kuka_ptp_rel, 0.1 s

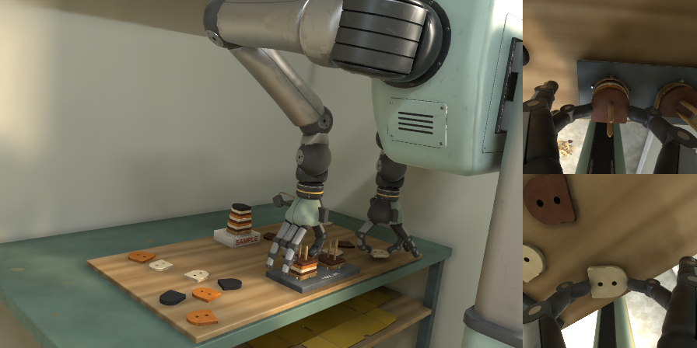R joints 82 64 -122 126 -59 -24 -92, 325 -307 30, -1 0 -100, -53 -85 1, 44, tips 0 -33 129, 23 95 136, 0 29 130, -23 95 136. L joints 98 -1 -128 114 -51 -7 -70, 346 -7 62, 0 0 -100, 0 -100 0, 43, tips 0 32 130, 23 -78 145, 0 -29 131, -23 -78 145. Torso joints 807. Base. Camera -311 822 444, 69 -70 -18, -70 -71 10

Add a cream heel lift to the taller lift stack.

R: PTP_REL {A1 1.78, A2 0.47, A3 0.97, A4 1.95, A5 -2.51, A6 1.21, A7 1.04}
R: GRIP(29.2)
R: SET_index({index_x 0.0, index_y 2.8, index_z -0.6})
R: SET_middle({middle_x 0.0, middle_y -0.9, middle_z -1.0})
R: SET_ring({ring_x 0.0, ring_y 2.8, ring_z -0.6})
L: PTP_REL {A1 0.26, A2 0.09, A3 0.21, A4 0.25, A5 -0.15, A6 0.16, A7 0.15}
L: GRIP(44.3)
